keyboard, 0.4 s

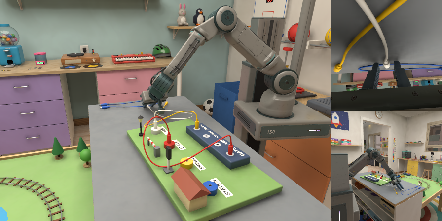R -83 388 1060, -33 65 68, -90 0 -43, 28. Base. Camera 1187, 0 37 93, 100 0 0

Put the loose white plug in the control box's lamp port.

> f1 w1
